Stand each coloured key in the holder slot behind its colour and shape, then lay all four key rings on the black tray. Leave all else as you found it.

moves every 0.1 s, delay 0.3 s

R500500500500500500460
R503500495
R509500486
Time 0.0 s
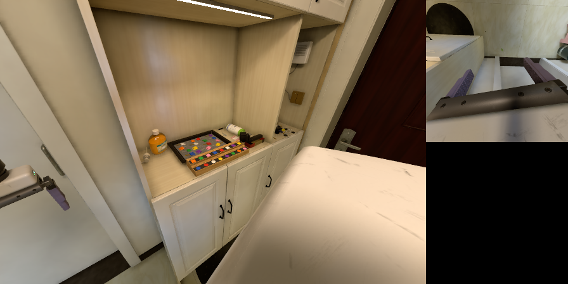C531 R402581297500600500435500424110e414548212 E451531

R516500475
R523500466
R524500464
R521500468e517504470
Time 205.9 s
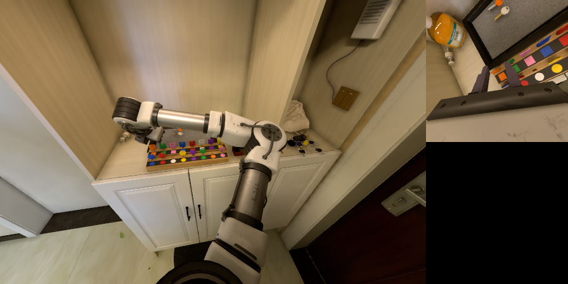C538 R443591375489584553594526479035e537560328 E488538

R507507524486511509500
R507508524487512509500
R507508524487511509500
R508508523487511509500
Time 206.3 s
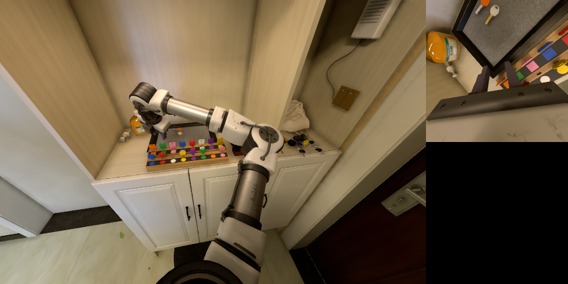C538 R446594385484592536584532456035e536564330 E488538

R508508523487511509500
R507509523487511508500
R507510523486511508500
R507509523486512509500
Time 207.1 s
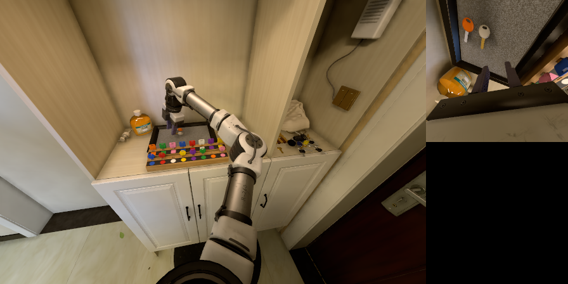C538 R452600403469595508558526423035e527573335 E488538

R506508517487511509500
R505506516486511508500
R504506513487511508500
R503504511489510507500
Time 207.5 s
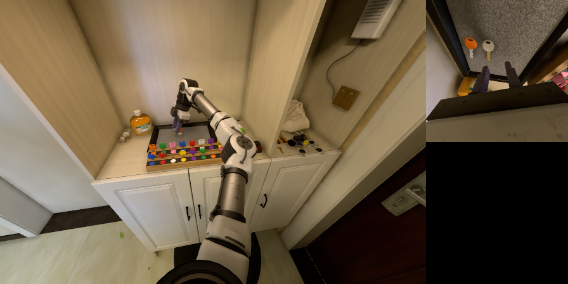C538 R454604411457590496543516411035e520576337 E488538

R503504508491508506500
R501502505494505504500
R500501502497503502500
hold
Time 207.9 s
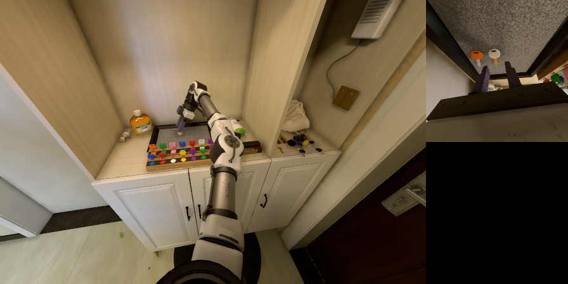C538 R456606416446583487528503404035e511576339 E488538

hold
hold
R495502497
R491505495500501500500
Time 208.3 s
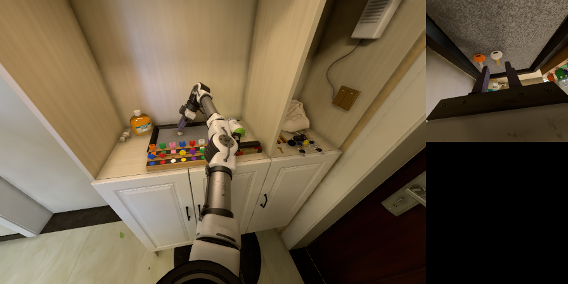C538 R456606417444581486524500403035e510576339 E488538

R492508496
R496509498
R498509499
R500509500
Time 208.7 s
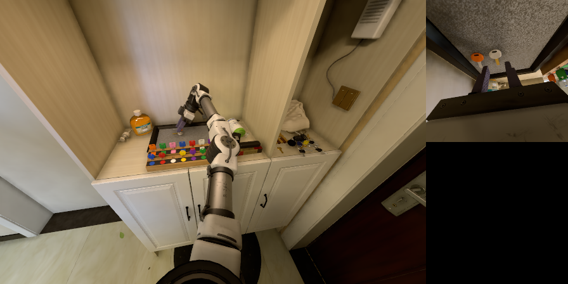C538 R454608416444581486524500403035e512578339 E488538

R500507500
R501505500
R503503501
R506501502
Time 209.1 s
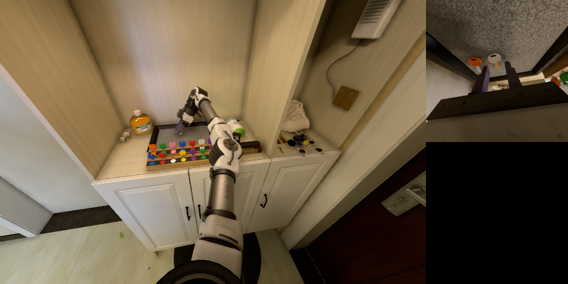C538 R453611415443581486523500403035e513580339 E488538

R507500502
R506500502
R504501502
hold
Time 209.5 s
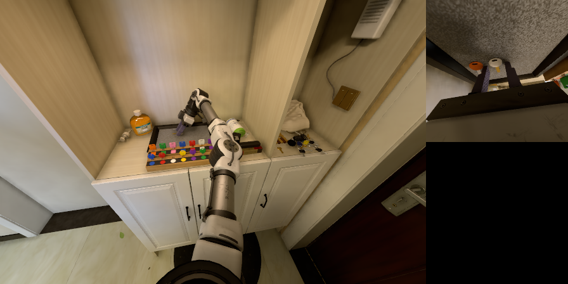C538 R454612416443581486524500403035e514581338 E488538

hold
R500500500500500500466
hold
hold
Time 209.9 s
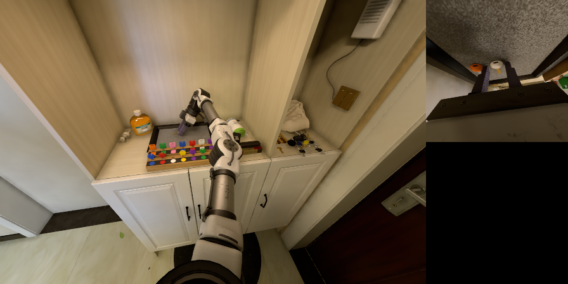C538 R456613416443581486523500403035e513580338 E488538

hold
hold
hold
hold
hold
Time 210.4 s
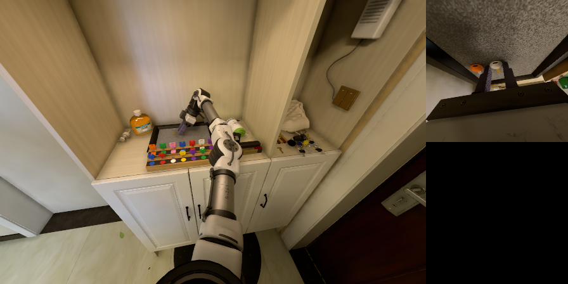C538 R456613416443581486523500403026e513580338 E488538

R500497500
R500495500
R500492499502498498500
R500491498505496496500
R500489496509494494500
R501488493511492493500
R501486489513490492500
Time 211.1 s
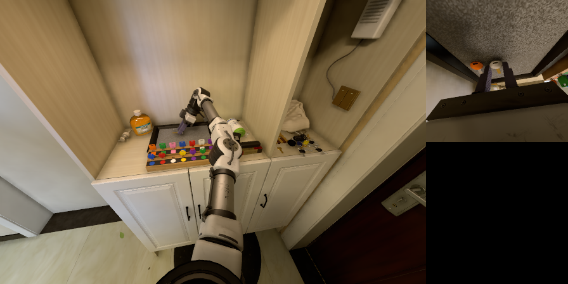C538 R456610416445582487525501403026e514578338 E488538

R501486486514490491500
R501486484514490491500
R502485482514489491500
R502484481514489491500
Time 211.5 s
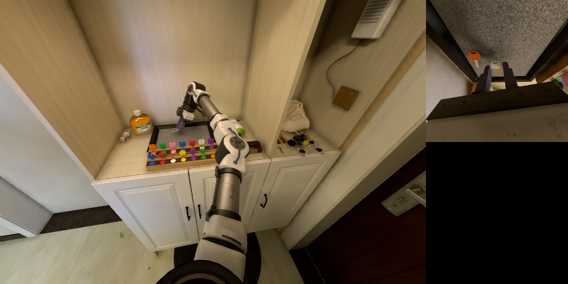C538 R456605413455589495537514408026e522576336 E488538

R502485479514489490500
R502485478514489490500e520491491
R502485477514489491500
R502486477514490491500
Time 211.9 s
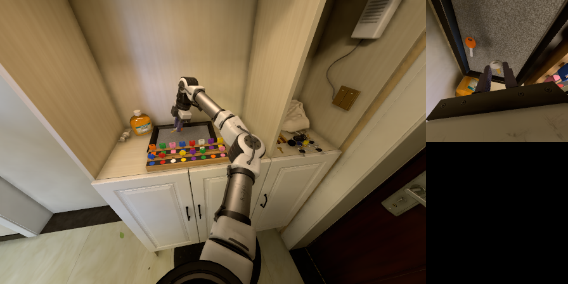C538 R457599405467594509553526419026e532571333 E488538

R502486476514490490500
R501487476514489490500
R501488476514489491500
R502490476514489491500
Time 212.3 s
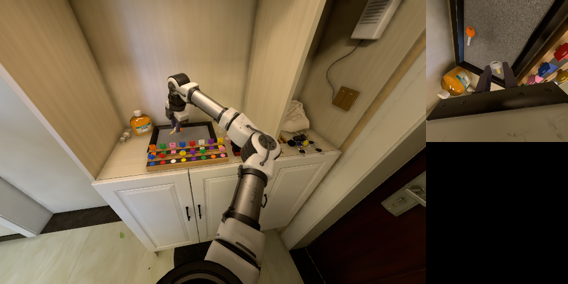C538 R458593396478594524568533435026e540567329 E488538

R503491476514490490500
R502493477514490490500
R501495477514489491500
R502498478514489491500
